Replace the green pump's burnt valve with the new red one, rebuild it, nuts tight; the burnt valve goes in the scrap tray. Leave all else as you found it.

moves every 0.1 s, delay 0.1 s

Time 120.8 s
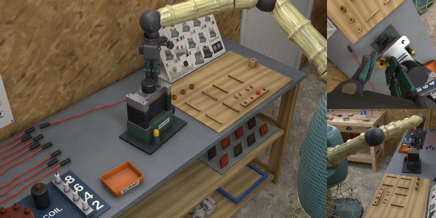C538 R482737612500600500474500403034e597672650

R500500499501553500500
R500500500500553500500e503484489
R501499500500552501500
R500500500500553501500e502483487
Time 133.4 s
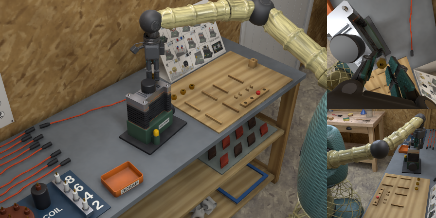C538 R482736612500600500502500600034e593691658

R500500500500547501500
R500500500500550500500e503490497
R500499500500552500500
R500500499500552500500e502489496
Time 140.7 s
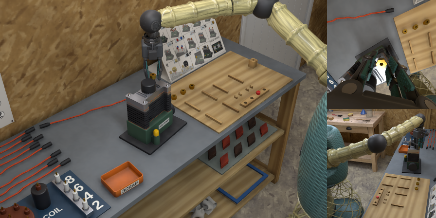C538 R482736612500600500600500498034e595682655

R500500500500553500500e502487494
R500499500500552500500
R500500499500552500500e502486492
R500499500500553500500
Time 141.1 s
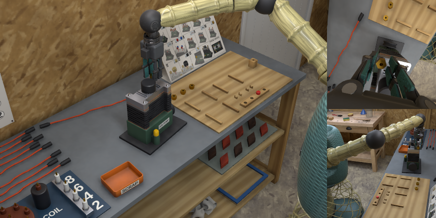C538 R482736612500600500568500427034e596676652

R500499500500553500500e502485491
R500499499500552500500e502486491
R500500499500552500500e502485490
R500500500501552500500e502484489
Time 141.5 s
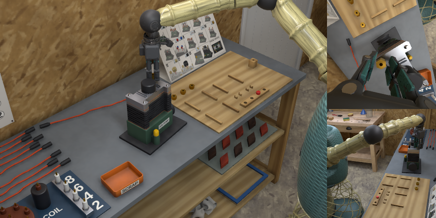C538 R482737612500600500494500400034e597670648

R501499500501552500500
R500499499500553500500e502483486
R500499499500554500500
R500500500500554500500e502482484
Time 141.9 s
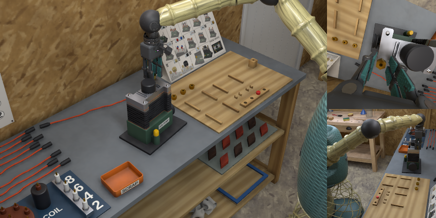C538 R482736612500600500424500435034e598662642

R500499500500555500500e501482484
R500499500500555501500
R500499500501550500500e501483481
R501499499500544500500
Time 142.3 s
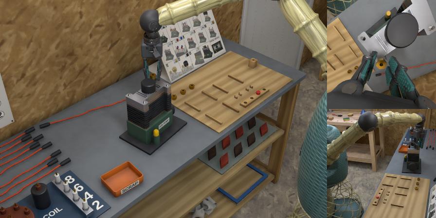C538 R482737612500600500401500512034e598653634

R500500500500535500500
R500500500500526500466e500492489
R500499499500514500500
hold
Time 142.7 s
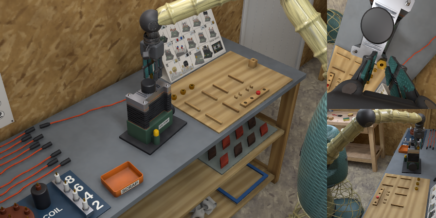C538 R482736612500600500418500557026e598649628

R501500499500500500500
R501500499500498500500
R500500499500486500500
R500500499500471500500e501510513
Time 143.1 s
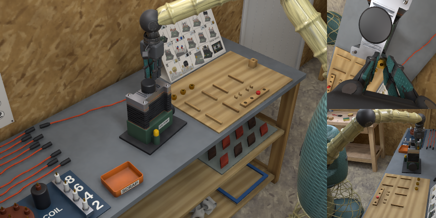C538 R482736612500600500417500555022e598648627

R500500499500457500500
R500500499500447500500e501518523
R500500499500444500500
R500500499500445500500e499521521
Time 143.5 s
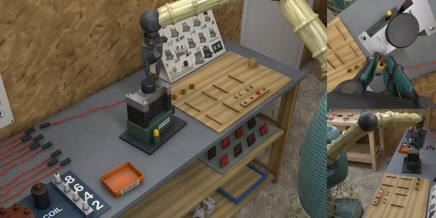C538 R482736612500600500400500491022e598654634

R500500499500446500500
R500500499499446499500e498520518
R500500499500445499500
R500500499500445499500e498520515
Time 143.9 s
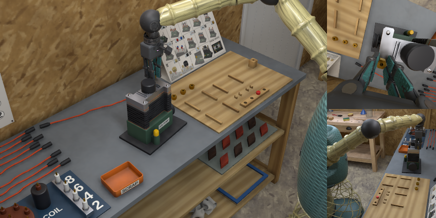C538 R482736612500600500439500421022e598662642

R500500499500446500500
R500500499499446499500e498519512
R500501499499446499500
R500501499500447500500e498518511
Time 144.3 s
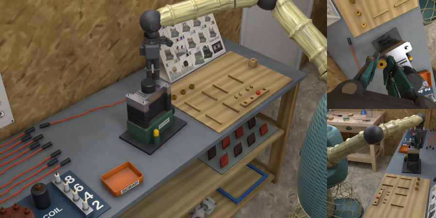C538 R482736612500600500517500401022e597670648

R500501499500448500500
R500501499499449500500e497516509
R500501499499449500500e497517509
R500501499500448499500
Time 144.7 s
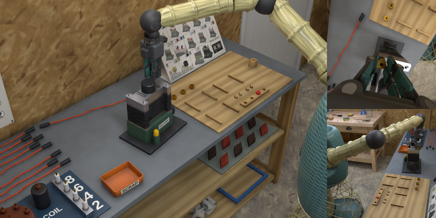C538 R482736612499600500582501442022e596676652

R500501499500448499500e497516507
R500501499499448499500
R500501499499448499500e497514505
R500501499500449500500
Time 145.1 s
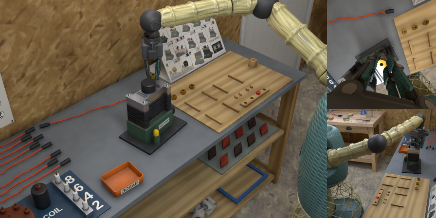C538 R482736612500600500598500518022e595682655

R500501499500449500500e497514505
R500501499500450499500
R500501499500453499500e497511503
R500501499500460499500
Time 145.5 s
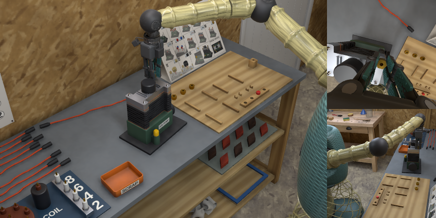C538 R482736612499600500559500581022e594687657

R500501499500470499500e498509502
R500500499500481500500
R500499500499492500500
R500497499
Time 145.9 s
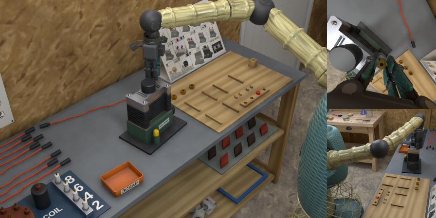C538 R482736612500600500523500597022e593691658

R500496499500500500500
R500497499
R500498500
hold
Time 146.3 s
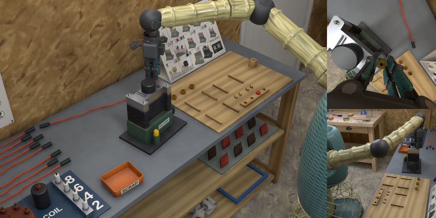C538 R482735612500600500522500597022e593690657

hold
hold
R501490500
R502482502500501500500
R507484507500507500500
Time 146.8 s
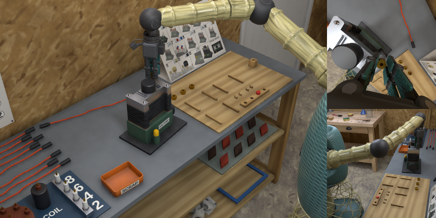C538 R482733612500600500523500597022e594689657

R513493515500514500500e514497510
R520503525500518500500e523503519
R526513531500522500500e528505523
R530521535500533500500e536505526
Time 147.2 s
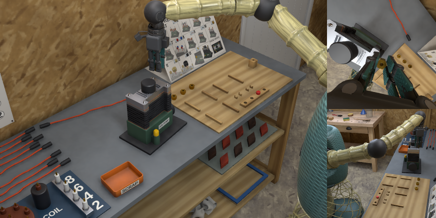C538 R488730619500600500540500592022e600688661

R532526538500544500500e538506526
R533530540500546500500e539508525
R534532541500543499500e539511524
R534532541500542499500e539511522
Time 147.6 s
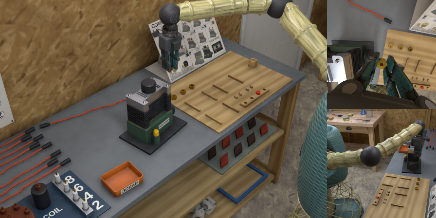C538 R502741635499600500585501553022e616691673

R534532540500542500500e539511520
R534532540500541500500e539512518
R533532540500541500500e538512516
R533532540500541500500e537513514
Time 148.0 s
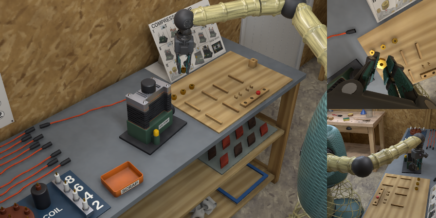C538 R516756654499600500600501492022e634696682

R533532539500541500500e537515513
R531531536500539499500e534515511
R527528532500534499500
R518523521501523499500
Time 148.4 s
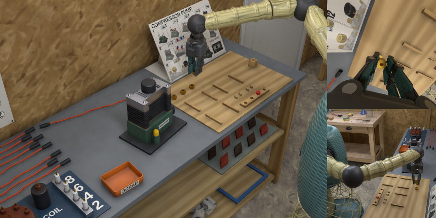C538 R531770671499600499577500436022e650702688

R509518510501512500500
R503515503
R502514501
R501514500500500500500
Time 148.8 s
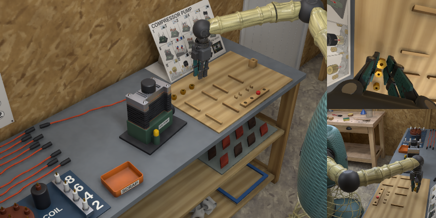C538 R536780678500600500560500420022e655705689

R500515500e500509502
R499515499
R500514499
R500508499
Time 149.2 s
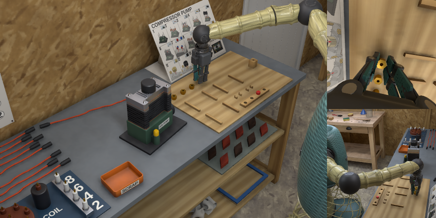C538 R536786678500600500560500420022e654708690

hold
hold
R500502500500500500512
hold
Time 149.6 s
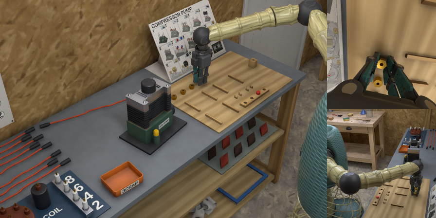C538 R536788678500600500560500420022e654709690

hold
R500499499
R500492498
R499482498
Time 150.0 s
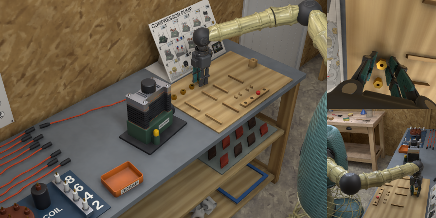C538 R536789678500600500560500420034e654709690

R496476494
R490475486500499500500e492492497
R483474476500497500540
R477470466500497500540
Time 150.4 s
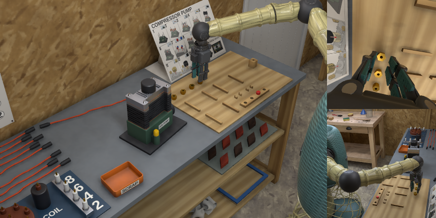C538 R534780675499600500560500420034e653705689

R473465460500497500540e470481489
R472462459500496500524e468481487
R473464459500496500500e468479485
R473464459500496500500e467478483
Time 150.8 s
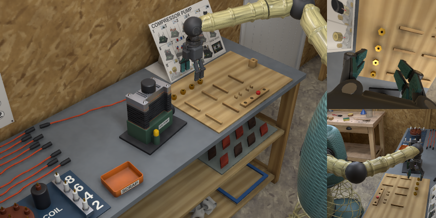C538 R523765659499600500565500424084e641697685

R472464459500496500500e467480482
R472464459500496500500e467481481
R473464459500496500500e467481479
R472463459500497500500e467481477
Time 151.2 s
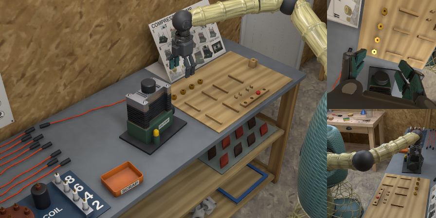C538 R511750641500600500569500428084e627688677

R472464458500497500500e466481474
R472465458500496500500e467482473
R471469457500496500500e467484471
R469474455500496501500e465486469
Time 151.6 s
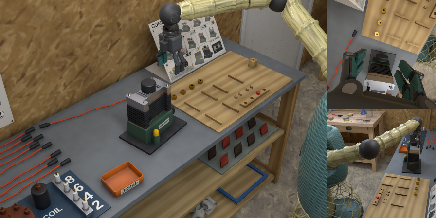C538 R499734622500600500573500432084e612680665

R469482453500496501500e464490468
R469492453500496500500e464494467
R472499457500497500500e467499470
R477503466500498501500
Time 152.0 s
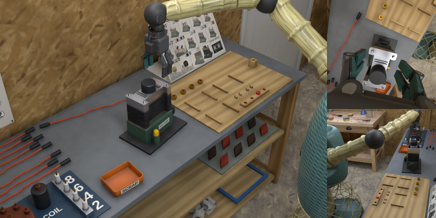C538 R486725602500600500577500436084e595675651

R485503479500498501500
R494502492
hold
R501500501
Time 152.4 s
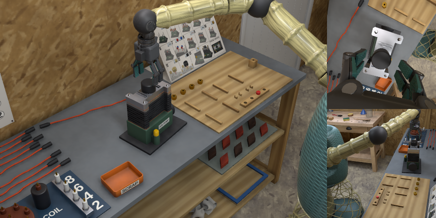C538 R479726592500600500579500438084e588675643

hold
hold
R500510499
R499521500
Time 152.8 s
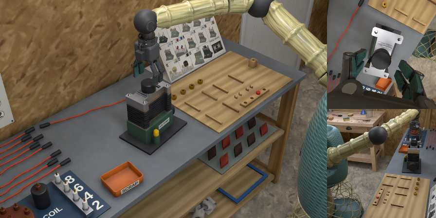C538 R479727592500600500579500438084e588675643

R499526500e497513506
R500525500e498513507
R501523499e498511505
R500520499
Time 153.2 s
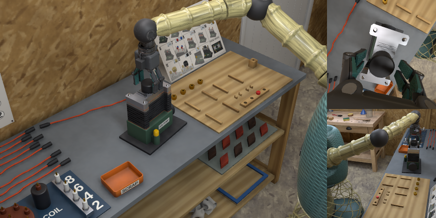C538 R479737592500600500579500438084e587680645

R499513500
R500505500500500500460
R501501499500500500460
R500500499500500500460
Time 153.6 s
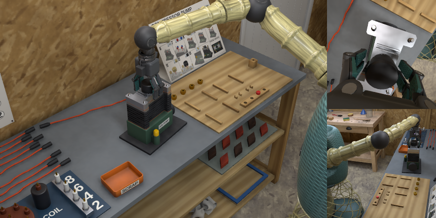C538 R478743592500600500579500438081e586682646

R500500500500500500460
R500500500500500500490
R500500500500500500490
R500500500500500500490
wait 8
R500489500
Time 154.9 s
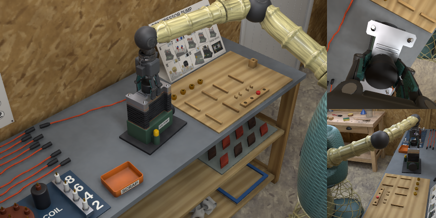C538 R479743592500600500579500438059e586682646

R500479500
R500470500e503490496
R501468500e503490497
R505470504e507490500
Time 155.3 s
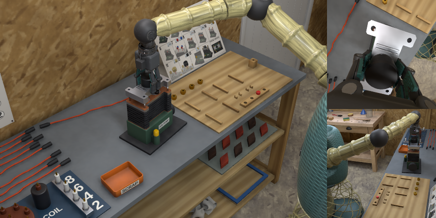C538 R479734592500600500578500438059e587679645

R511475509e512490505
R521484517500501500500
R531492525
R540497533499502500500e539500533
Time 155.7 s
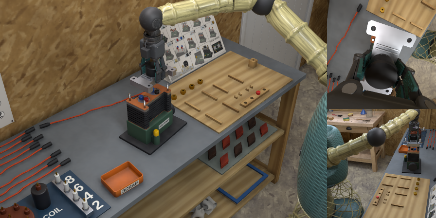C538 R485726598500600501578501438059e593675648

R545499537499503500500e544504536
R546504538e546506535
R545510537500502499500e546508532
R542520535500503499500e544512530
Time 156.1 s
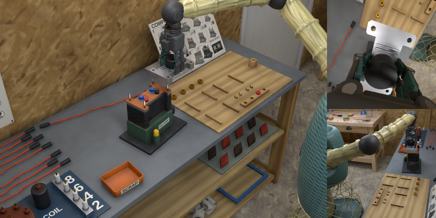C538 R504728614499600500576501435059e612676663

R539529533500503499500e540517528
R535538528500502499500e535520525
R530544524500502499500e530522521
R526548520500502499500e525524518
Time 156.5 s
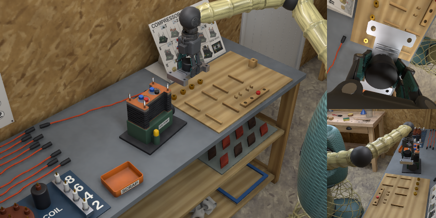C538 R521743628499600500574500432059e630683676

R524549519500502500500e523523516
R523548519500502500500e522523515
R521545517500502500500e520522513
R515536511500502500500e514517509
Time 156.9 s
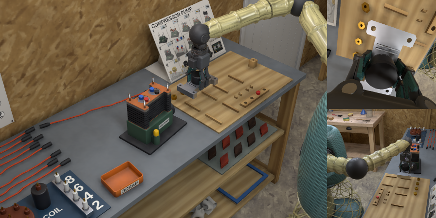C538 R531765637500600500571500430059e640694683

R509525506e507512505
R505517503
R503514501
R501512500
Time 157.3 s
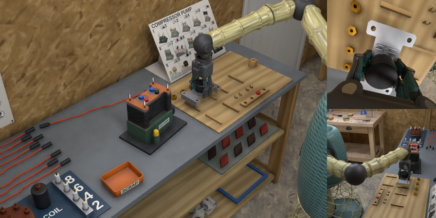C538 R535777640500600499570500429059e645700686

R500512499
R500512499
R500511499
R500506499
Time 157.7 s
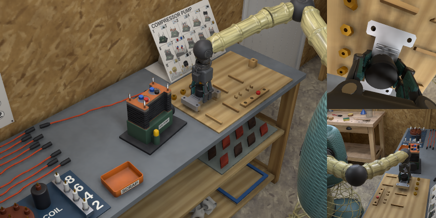C538 R535784640500600499570500429059e644702686

Re500504501
hold
hold
R500502499500500500525
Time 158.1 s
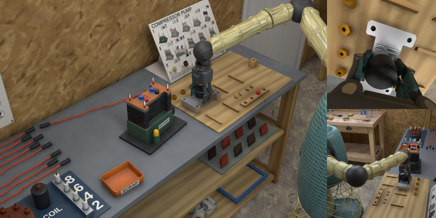C538 R535785640500600500570500429059e644703687

hold
hold
R500499500
R500497500
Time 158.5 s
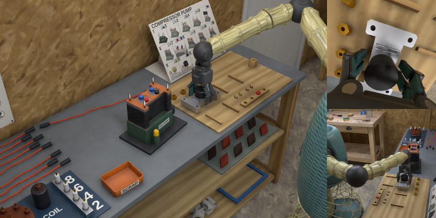C538 R535785640500600500570500429084e643704687

R500487500
R500475499
R500466499e505488498
R499462498e503488497
